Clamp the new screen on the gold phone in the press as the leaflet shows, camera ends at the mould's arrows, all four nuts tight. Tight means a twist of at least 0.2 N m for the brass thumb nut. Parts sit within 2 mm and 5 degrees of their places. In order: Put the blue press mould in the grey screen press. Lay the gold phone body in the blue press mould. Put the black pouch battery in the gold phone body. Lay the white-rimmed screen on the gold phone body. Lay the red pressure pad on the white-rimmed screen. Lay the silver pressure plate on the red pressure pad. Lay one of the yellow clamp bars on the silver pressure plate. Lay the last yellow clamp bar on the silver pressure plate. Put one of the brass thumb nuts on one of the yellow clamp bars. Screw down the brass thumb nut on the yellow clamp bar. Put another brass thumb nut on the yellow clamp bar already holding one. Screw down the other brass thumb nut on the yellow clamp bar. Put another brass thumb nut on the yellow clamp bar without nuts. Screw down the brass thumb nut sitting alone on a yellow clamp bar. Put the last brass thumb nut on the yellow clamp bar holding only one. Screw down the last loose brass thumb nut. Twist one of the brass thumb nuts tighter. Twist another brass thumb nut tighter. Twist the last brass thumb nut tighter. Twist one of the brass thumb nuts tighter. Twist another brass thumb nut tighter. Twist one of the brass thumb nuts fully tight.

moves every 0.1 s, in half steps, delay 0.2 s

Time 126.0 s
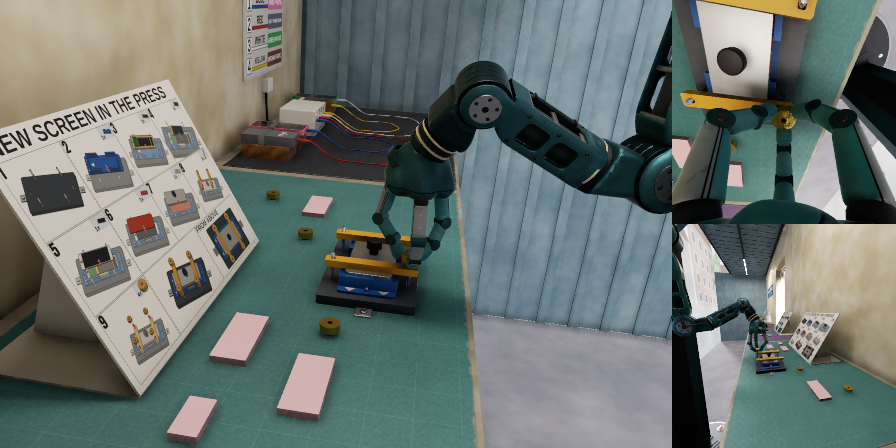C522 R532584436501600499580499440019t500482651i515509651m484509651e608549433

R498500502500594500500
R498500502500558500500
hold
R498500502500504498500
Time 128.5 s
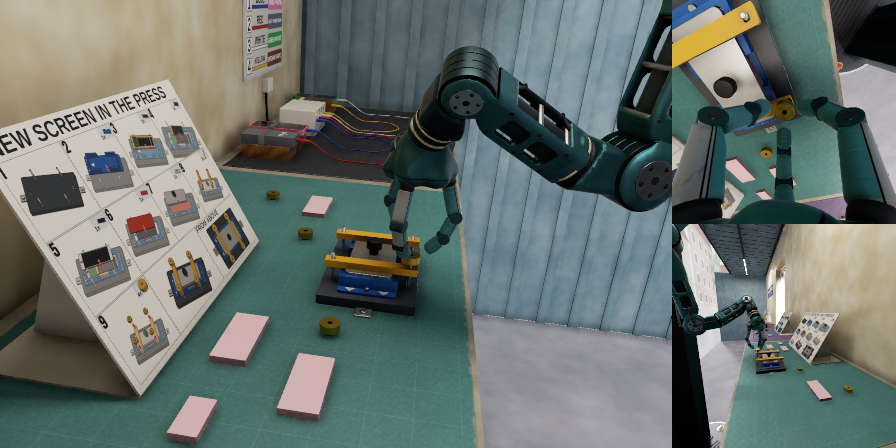C522 R532579436500600500548500412034t500474652i522512652m478513652e602548431

R519504482498430500500t500504500i496497500m504498500
R506506475498436502500t500504500i496497500m504498500
R485512474500460502500t500504500i495497500m504498500
R467516479500486500500t500504500i495497500m504498500
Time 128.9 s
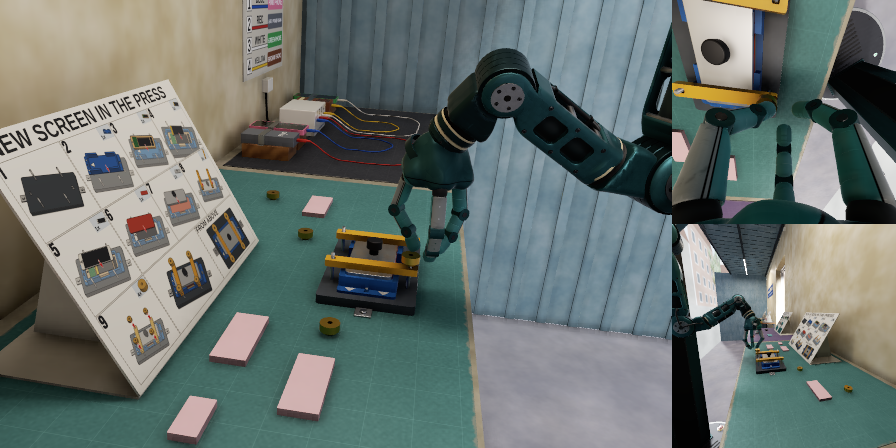C522 R538579434501600500588499453021t500481652i516509653m483510652e612549433

R450512497t500503501i495497500m504498500
R443506516t500503501i495497500m504498500
R460500543t500504500i496498500m504498500
R485502563t500505500i498499501m504498500
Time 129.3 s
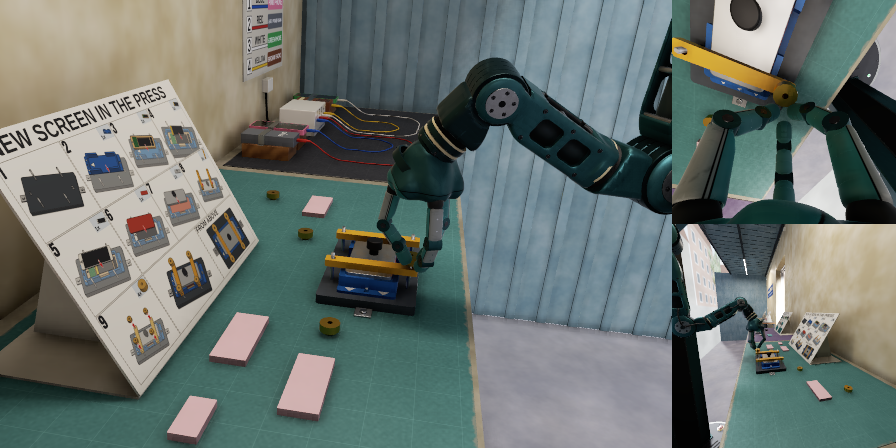C522 R532582429501600500595499470010t500486652i510506652m488507652e609549433

R516502563t500505500m505497500
R536500549t500506499i500500501m506497499
R550500515t500503498m503498498
R557500482t500511494i487493492m512493492
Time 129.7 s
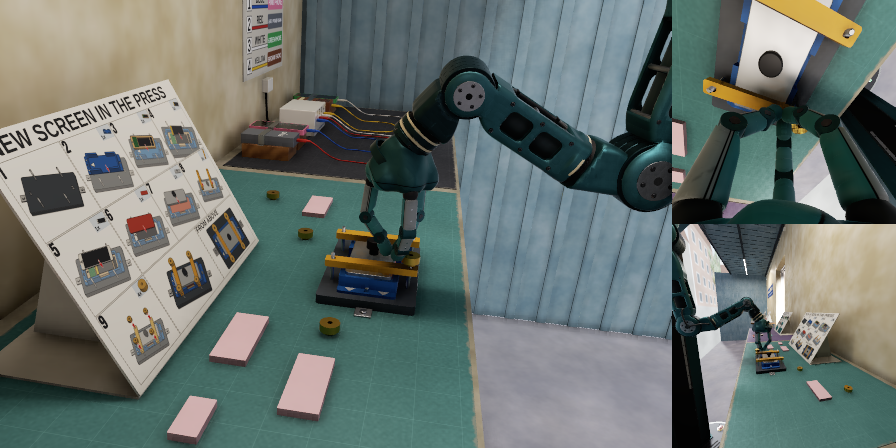C522 R527582440500600499595500470001t500490653i505503652m491505654e606548434

R546502458t500521487i474485480m523487482
R525502447t500530479i463478464m532481469
R490502454t500531477i462478461m535480465
R459504462t500529478
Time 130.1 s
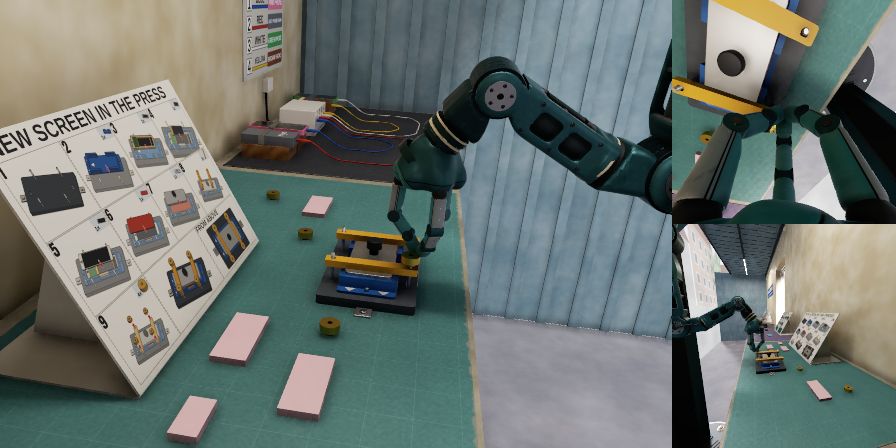C522 R537582439500600500595500470000t500493652i506503653m495503651e615549434

R440504480
R431504503
R453506534
R481504562
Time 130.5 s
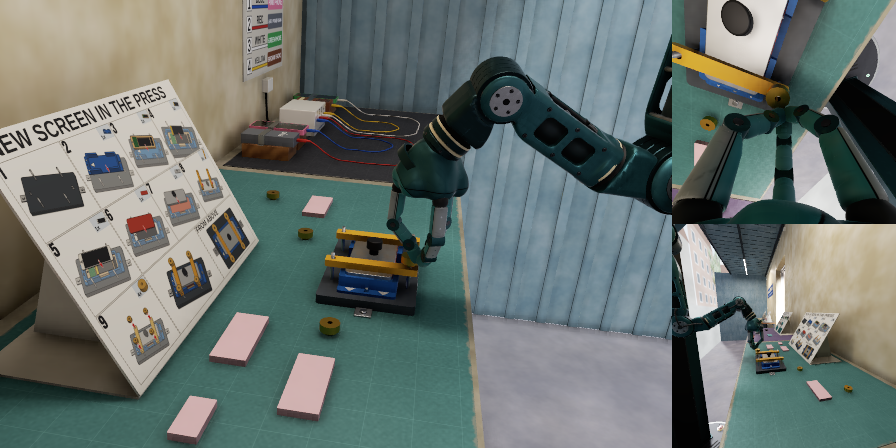C522 R535581431500600500595500470000t500495651i505503653m495503651e610549433

R517504563
R539502550
R548500515
R547500482
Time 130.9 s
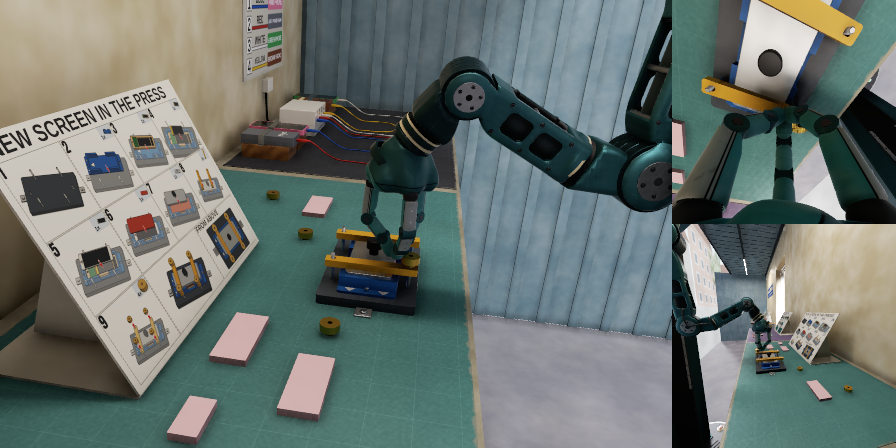C522 R527582438501600500595499470000t500494651i505503653m495503651e606548434

R535502462
R521502452
R490502454
R459502462
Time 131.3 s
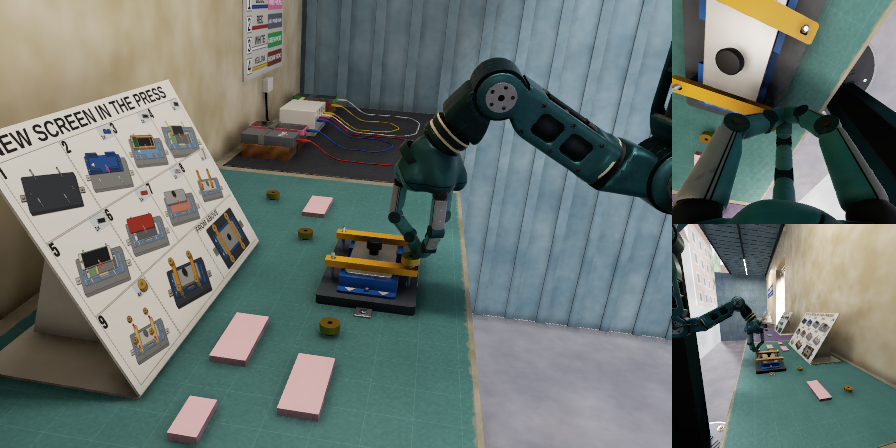C522 R537582439500600501595500469000t500494651i505503653m495503651e615549434

R440502480
R431504503t500528480
R453508534
R479504562t500529479
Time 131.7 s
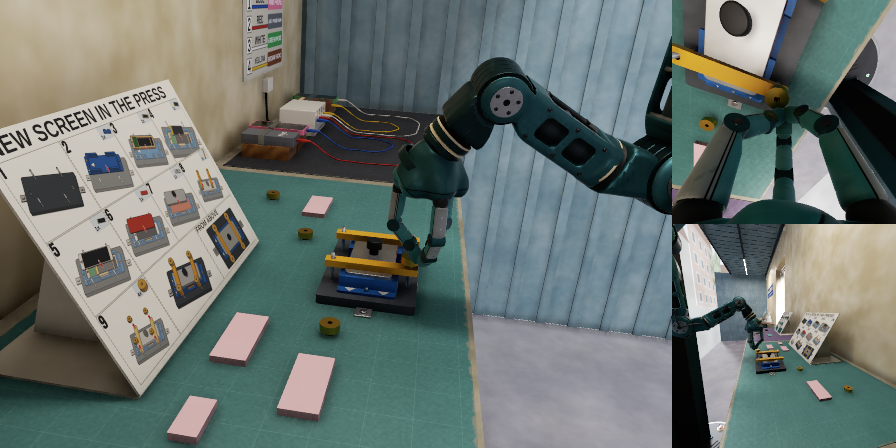C522 R533581431500600500595500470000t500495651i505503653m495503651e610549433

R515504565
R539502554t500529478
R548500517
R547500482
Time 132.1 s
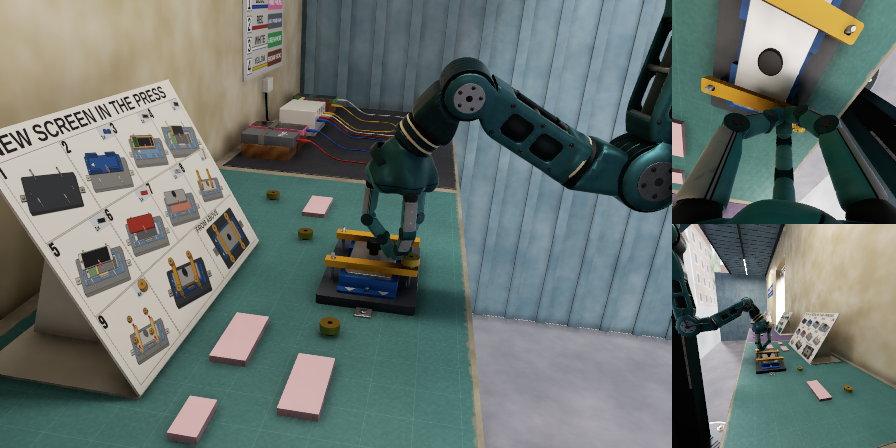C522 R527582439500600499595500470000t500494651i505503653m495503651e606548434

R534502460
R519502452
R490502454
R459502462
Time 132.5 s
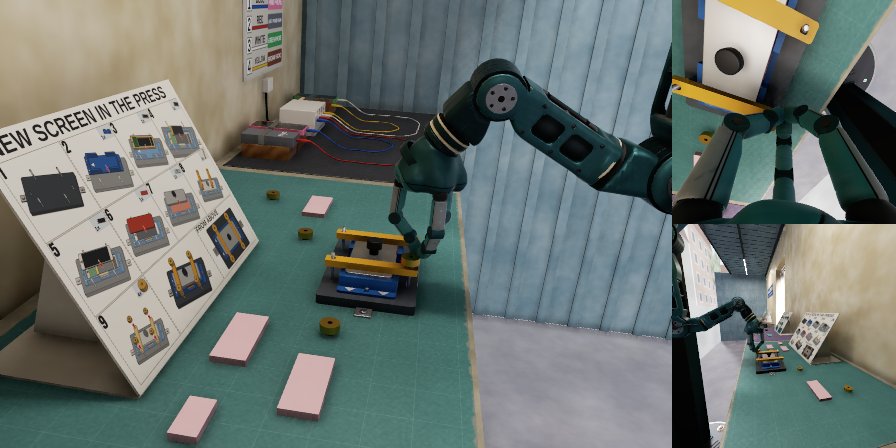C522 R537582439500600501595500469000t500494651i505503653m495503651e615549434

R440502480
R431504503t500528480
R453506534
R481504562t500529479
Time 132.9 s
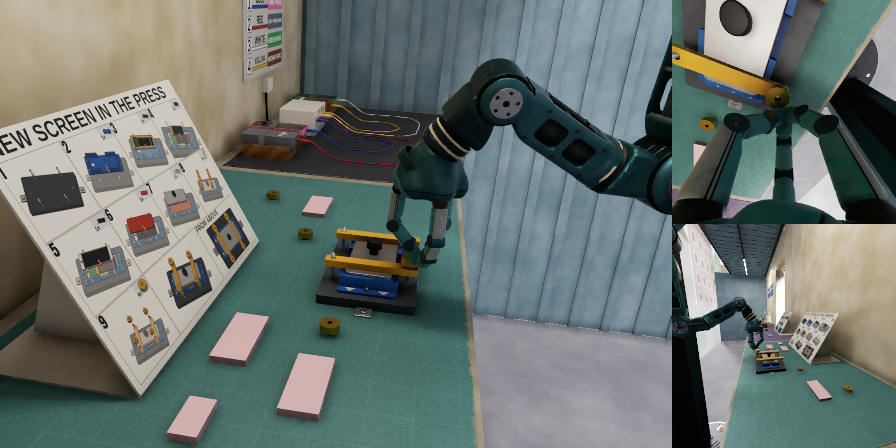C522 R533582430500600500595500470000t500494651i505503653m495503651e610549433

R515504565
R539504554
R548500517
R546500486
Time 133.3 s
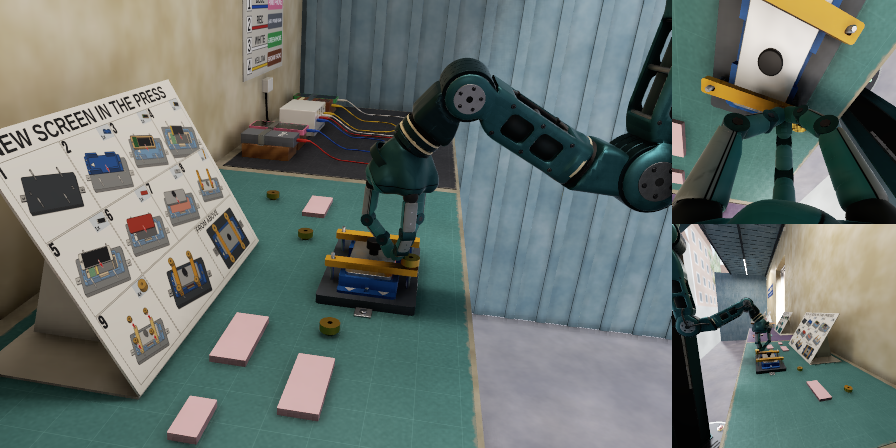C522 R527583439500600500595500470000t500494651i505503653m495503651e607548434

R537496481
R526494489
R514494498
hold
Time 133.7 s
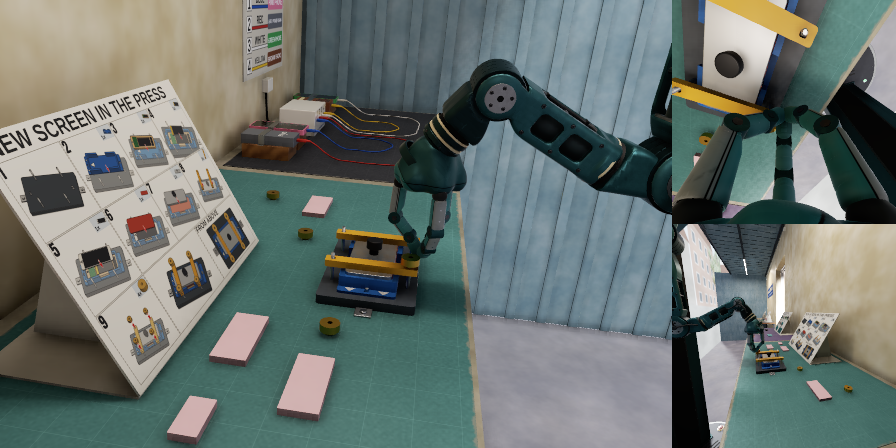C522 R537582440500600500595500470000t500494651i505503653m495503651e615549434

hold
hold
hold
hold
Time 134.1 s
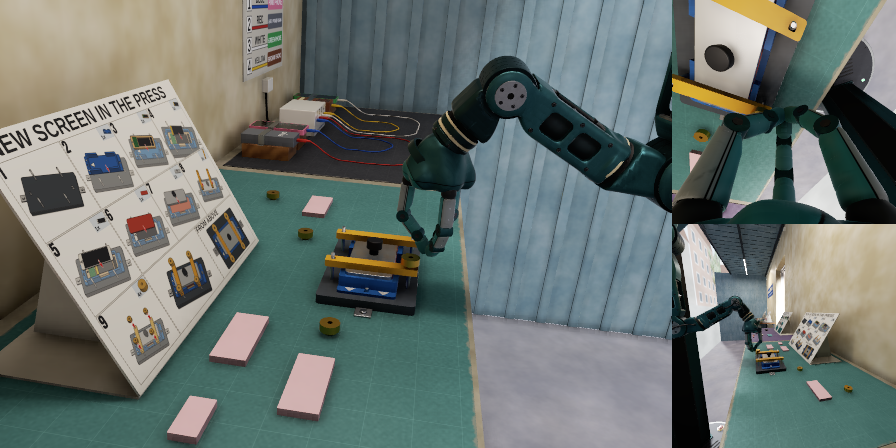C522 R539581440500600500595500470000t500494651i505503653m495503651e617549434

R495486505500502500500t500525482i467481467m531482471
R488474512500504500500t500507493i485492486m513493488
R467478534500510500500t500485500i510506498m489506499
R444488553500518500500t500480501i520511500m480511501
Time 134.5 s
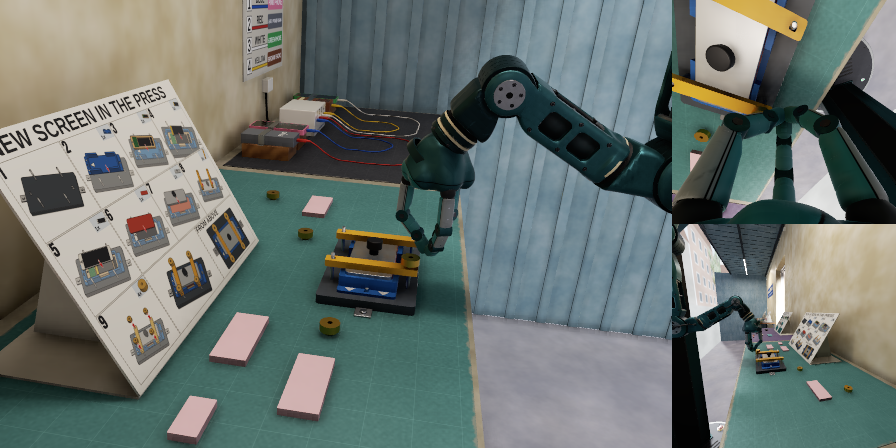C522 R539581439500600500595500469000t500494651i505503653m495503651e616549434

R428496571500526500500t500480503
R420500580500528500500m488507503
R416502583502528500500
R416502583502530500500
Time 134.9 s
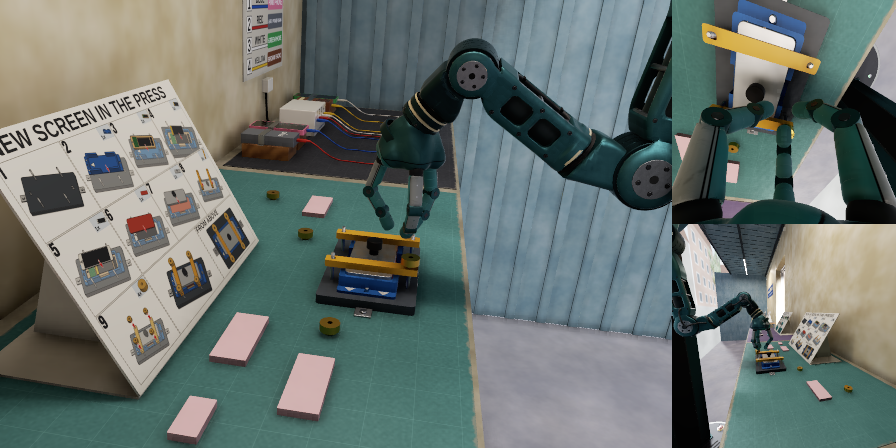C522 R528577450500600499590500457031t500475652i520512652m479512651e603548435

R418502584502530502500
R418504584502528502500
R418512582502528502500
R423522574502526502500
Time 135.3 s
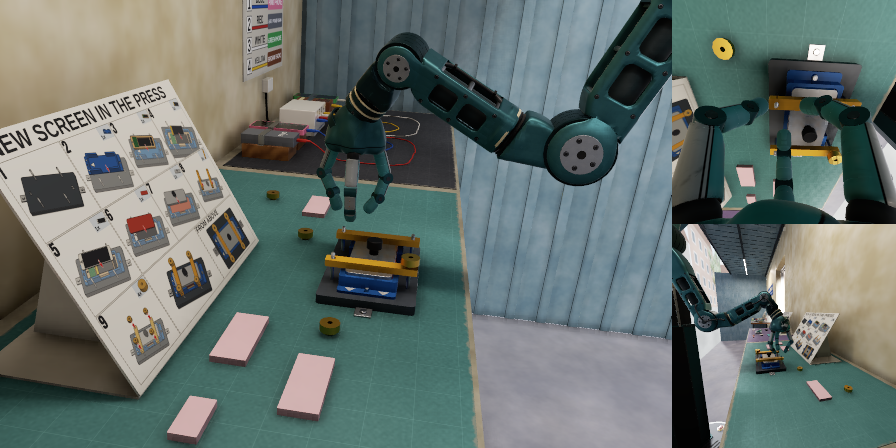C522 R510578469501600499579499438041t500471652i525514652m475514653e583542442

R448538551502518500500
R472550526502510502500
R489546509
R498534500
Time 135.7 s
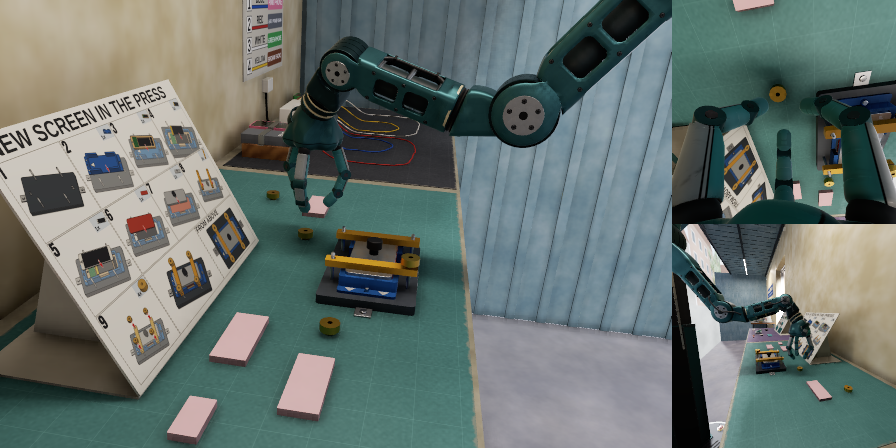C522 R494583484501600499566499425041t500471652i525515652m475514653e567532450

R500518498
hold
hold
hold
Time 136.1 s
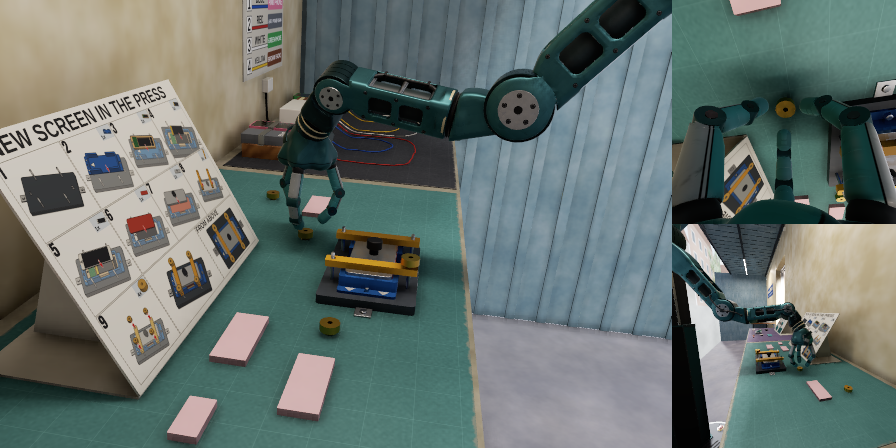C522 R493590486500600500565500424041t500471652i525515652m475514653e567532451

R502514498
R505528497500500498500
R503528496
R500520498
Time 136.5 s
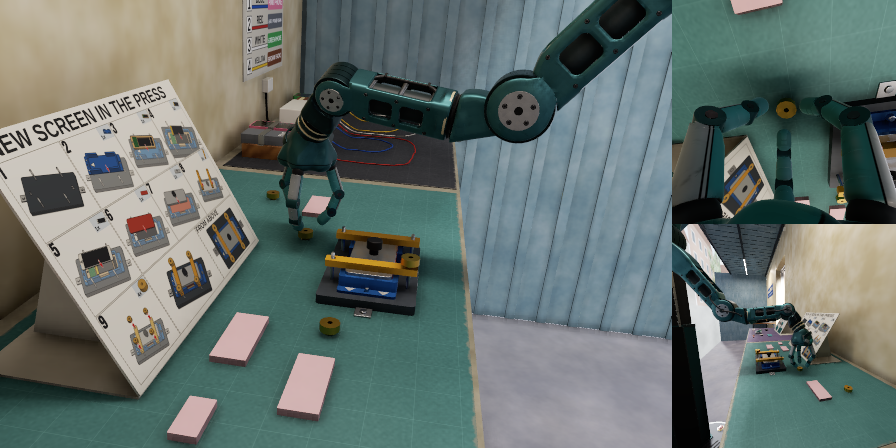C522 R493591485500600500565500424041t500471652i525515652m475514653e567532451

R500512500
hold
hold
hold
